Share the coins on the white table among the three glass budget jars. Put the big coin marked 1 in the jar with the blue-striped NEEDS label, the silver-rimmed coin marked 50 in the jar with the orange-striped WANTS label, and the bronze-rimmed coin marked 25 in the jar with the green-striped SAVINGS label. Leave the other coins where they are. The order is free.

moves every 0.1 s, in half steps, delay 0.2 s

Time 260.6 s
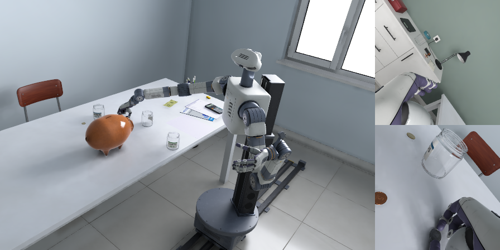C529 R413780761500600500402500522008t517529608i518562608m506543564r491541557l479540552e517717768 L572687531402497519520481596096t515512623i521394624m504394625r487393622l472396602e624760582

R504454500503500514500
R511448497504500524500
R515442498506500532500m500501499r500502499l500500499
R523436493508500537500
R531434491508500537500
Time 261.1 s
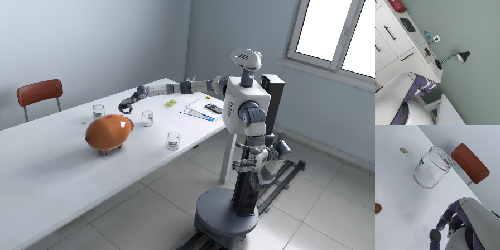C529 R414767761484599504404484522009t517529608i518562608m506545563r490542556l478542551e524715779 L572687531402497520520481596096t515512623i521394624m504394625r487393622l472396602e624760582

R543430484507500535500
R556426480506500532500
R570434472504498521500e548478548
R583446466501498505500e540468543
R587468461498500487500e526470530
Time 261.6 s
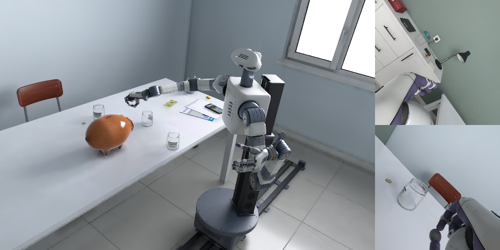C529 R426748757456589510413455519009t517529608i518562608m506545563r490543556l478541551e539713793 L572687531402497519520481596096t515512623i521394624m504394625r487393622l472396602e624760582

R585492460493500473500e515476518
R573508464491500464500e505480510
R562520470492498460500
R549526476492498463500
R537530481493498465500
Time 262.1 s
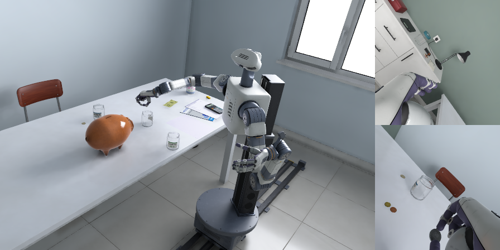C529 R447746748476597505405475521009t517529608i518561608m506545563r490543556l478541551e543707798 L572687531402497519520481596096t515512623i521394624m504394625r487393622l472396602e624760582

R527528486494500471500
R519528488496500476500
R514526492496500484500
R509526496
R505518499
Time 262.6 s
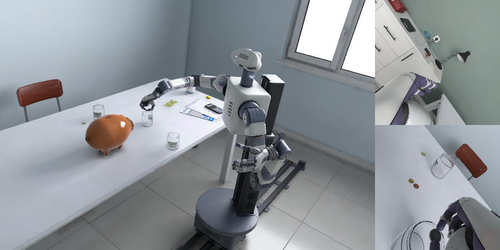C529 R455754744499600500402499521009t517529608i518561608m506545563r490543556l478541551e540708796 L572687531402497519520481596096t515512623i521394624m504394625r487393622l472396602e624760582

R501508498
hold
hold
R500500500i501493497
R500502500t500503499i500497499
Rt500499500i500501500
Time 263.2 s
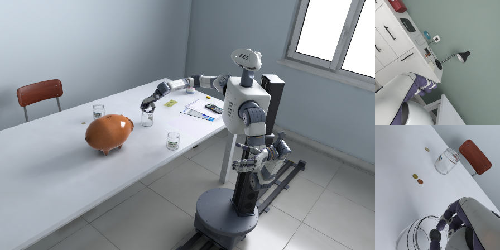C529 R456756743500600500402500521009t517529608i518562608m506545563r490543556l478541551e541709796 L572687531402497519520481596096t515512623i521394624m504394625r487393622l472396602e624760582

R500502500t500497500i500502500
Rt500495501i500505500
Rt500497500i499506500m500499504r500499502l500499501
Rt500500499i499504499m500499506r500498506l501498505
Rm500500506r500499505l501499504
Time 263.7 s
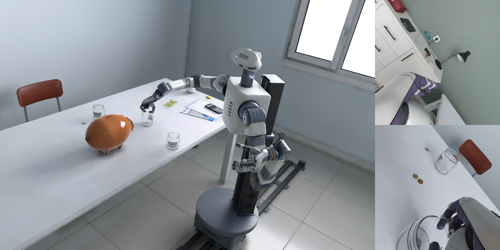C529 R456756743500600500402500521015t517525608i518566608m506545563r490543556l478541551e541709796 L572687531402497519520481596096t515512623i521394624m504394625r487393622l472396602e624760582

Rm500500506r500499503l501499506
R500498500t499495500i499504500m500500505r500498504
R500486500t499495500m500499504l500499504
R500470500m500499503r500499503l500500502
R500450504502502504500r500500502
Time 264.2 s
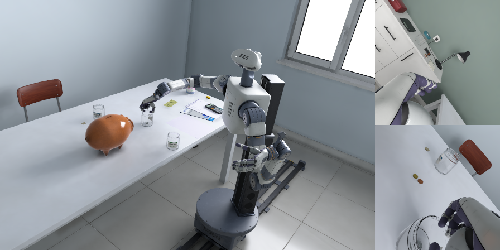C529 R456756743500600500402500521018t517524607i517570608m506544572r490540563l479539558e541709796 L572687531402497519520481596096t515512623i521394624m504394625r487393622l472396602e624760582

R501436510504504509500i500501500m500500501
R500420519509508517500r500501501
R500412528511512521500r500501501
R500410539512514526500
R498412546513514529500
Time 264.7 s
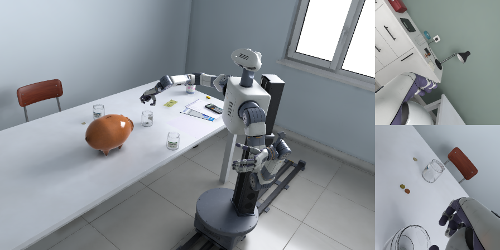C529 R455737747489599506404488526021t516522607i517572608m506543574r490540566l478539559e542704798 L572687531402497519520481596096t515512623i521394624m504394625r487393622l472396602e624760582

R498420550515514530500
R499422553515516530500
R497428555513516529500
R496432556515516530500
R495436558515516530500
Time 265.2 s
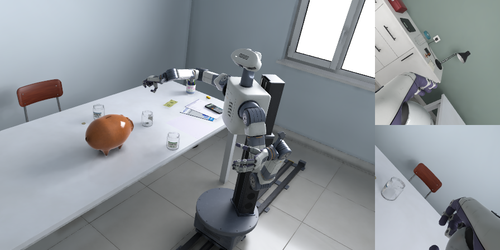C529 R454715761465591521416459536021t516522607i517572608m506543574r490540566l479539559e548697803 L572687531402497519520481596096t515512623i521394624m504394625r487393622l472396602e624760582

R496438561515516530500
R496442561515514530500
R496444561515514530500
R494448560512514526500
R495454555512512523500
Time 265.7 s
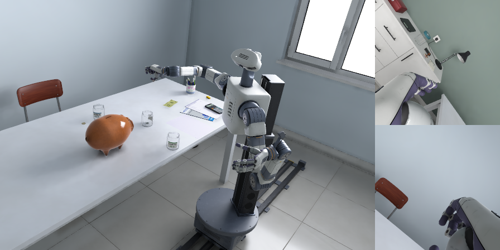C529 R452700776447577536434436539021t516522607i517572608m506543574r490540566l479539559e553693806 L572687531402497519520481596096t515512623i521394624m504394625r487393622l472396602e624760582

R494462548510510518500
R497468540508508514500
R497476528504504509500
R498484522503504507500
hold
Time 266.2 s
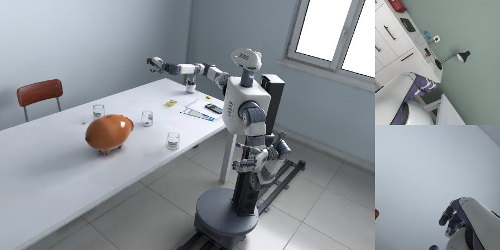C529 R451688790439563548450422538021t516522607i517572608m506543574r490540566l479539559e558689809 L572687531402497519520481596096t515512623i521394624m504394625r487393622l472396602e624760582

R499498502
hold
R500500500
hold
B504503502
B510508506
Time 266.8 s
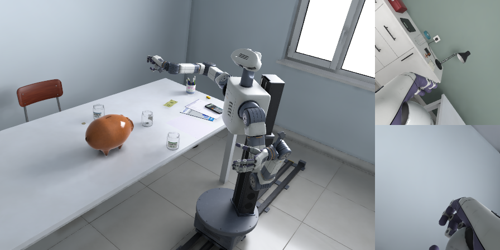C529 R450687792438561549452421538021t516522607i517572608m506543574r490540566l479539559e559689809 L572687531402497519520481596096t515512623i521394624m504394625r487393622l472396602e624760582

B517514510
B524520513
B531525517
B537529520
B543532523
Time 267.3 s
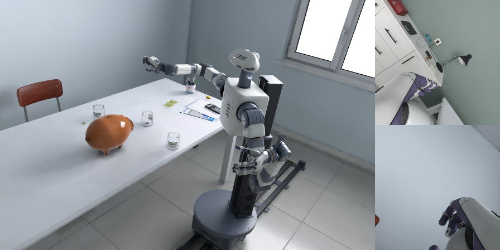C529 R440687778437561547451421537021t516522607i517572608m506543574r490540566l479539559e545689796 L570687522401497516516481597096t515512623i521394624m504394625r487393622l472396602e620760572

B547534525
B551537527
B555537529
B558537530
B558536530
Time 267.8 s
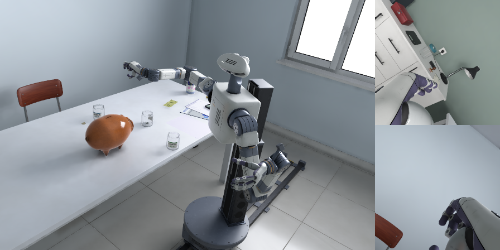C529 R414687743433562542448421532021t516522607i517572608m506543574r490540566l479539559e519689772 L565687498400497508508481598096t515512623i521394624m504394625r487393622l472396602e611760554

B558534529
B558532528
B557530527
B553527526
B548523523
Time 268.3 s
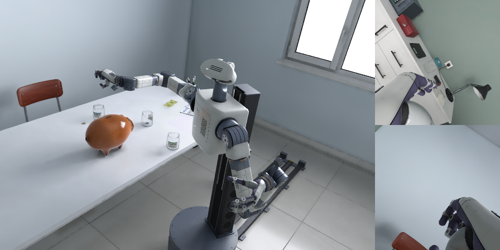C529 R377687689429561533444421526021t516522607i517572608m506543574r490540566l479539559e475689727 L557687465400497496496481598096t515512623i521394624m504394625r487393622l472396602e595760524

B542519520
B535515517
B529511514
B521508510
B513506506
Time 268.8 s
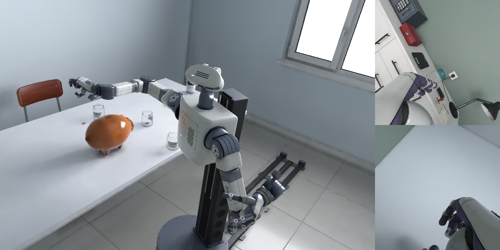C529 R355687653426561528442421521021t516522607i517572608m506543574r490540566l479539559e451689702 L552687444401497488489481598096t515512623i521394624m504394625r487393622l472396602e586760508

hold
hold
hold
hold
hold
